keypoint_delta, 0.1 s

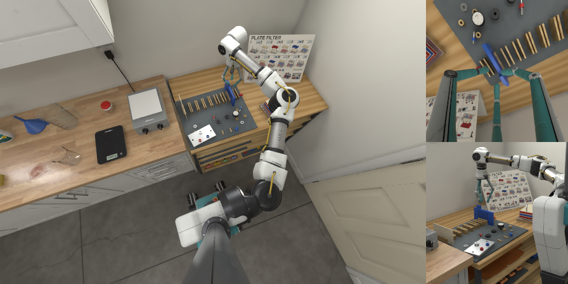R 113 811 714, 2 100 0, -77 1 64, 38, tips 0 -29 199, 15 9 199, -25 14 199. Base. Camera 971, 0 93 36, 100 0 0

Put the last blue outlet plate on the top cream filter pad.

R500524499497500503504500498t500500500i500500500m500500500 B500500500
